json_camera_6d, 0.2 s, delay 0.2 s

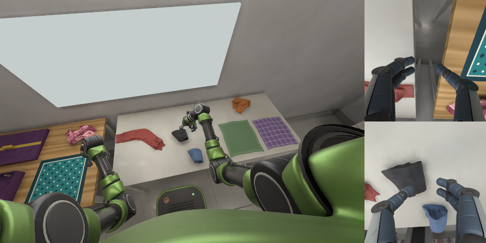R 42 62 926, -2 54 84, 99 -13 10, 45, tips 0 -32 145, 12 31 147, -12 30 146. L -523 239 819, 0 54 84, -99 13 -9, 42, tips 0 30 145, 12 -29 147, -12 -29 147. Base. Head -11 57. Camera 1701, 0 -54 -84
{"right": {"position": [0.042, 0.062, 0.926], "rotation": [-0.162, -0.830, 0.535, 0.987, -0.125, 0.104], "gripper": 0.045, "thumb": [0.000, -0.032, 0.145], "index": [0.012, 0.031, 0.147], "middle": [-0.012, 0.030, 0.146]}, "left": {"position": [-0.523, 0.239, 0.819], "rotation": [0.155, 0.831, -0.534, -0.988, 0.128, -0.087], "gripper": 0.042, "thumb": [0.000, 0.030, 0.145], "index": [0.012, -0.029, 0.147], "middle": [-0.012, -0.029, 0.147]}, "base": [0.000, 0.000, 0.000], "head": [-0.188, 0.996]}

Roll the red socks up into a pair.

{"right": {"position": [0.053, 0.060, 0.927], "rotation": [-0.161, -0.828, 0.537, 0.976, -0.055, 0.209], "gripper": 0.045, "thumb": [0.000, -0.032, 0.146], "index": [0.012, 0.031, 0.147], "middle": [-0.012, 0.030, 0.146]}, "left": {"position": [-0.523, 0.239, 0.819], "rotation": [0.155, 0.831, -0.535, -0.988, 0.128, -0.087], "gripper": 0.042, "thumb": [0.000, 0.030, 0.145], "index": [0.012, -0.029, 0.147], "middle": [-0.012, -0.029, 0.147]}, "base": [0.000, 0.000, 0.000], "head": [-0.188, 0.996]}
